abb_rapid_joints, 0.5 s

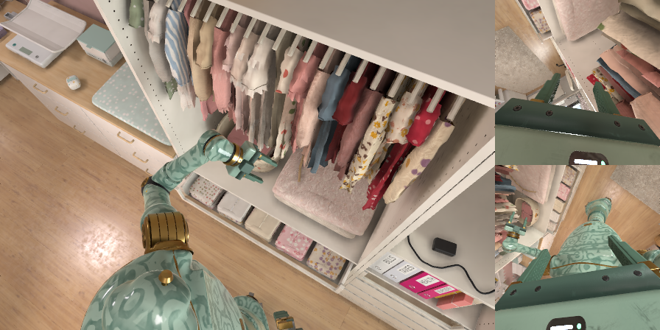R joints 144 28 -82 89 -79 130 -143, 242 -73 1812, -2 26 -96, -5 -96 -26, 110. L joints -23 43 52 135 -136 105 82, 320 425 1450, 67 -24 -70, 73 35 58, 63. Torso joints 738. Camera 231 -48 2449, 3 46 -89, 97 -22 -8
T_ROB_R: MoveAbsJ [144.0,28.2,-81.5,89.4,-79.3,130.0,-143.4], vmax, fine, tool0;
T_ROB_R: g_MoveTo 110.0;
T_ROB_L: MoveAbsJ [-22.8,42.9,51.6,135.0,-136.2,104.6,82.0], vmax, fine, tool0;
T_ROB_L: g_MoveTo 63.0;
Set_torso [737.9];

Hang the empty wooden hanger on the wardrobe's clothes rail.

T_ROB_R: MoveAbsJ [144.0,28.1,-81.6,89.3,-79.3,130.0,-143.4], vmax, fine, tool0;
T_ROB_L: MoveAbsJ [-31.4,26.1,48.6,131.5,-136.0,83.2,52.3], vmax, fine, tool0;
T_ROB_L: g_MoveTo 51.0;
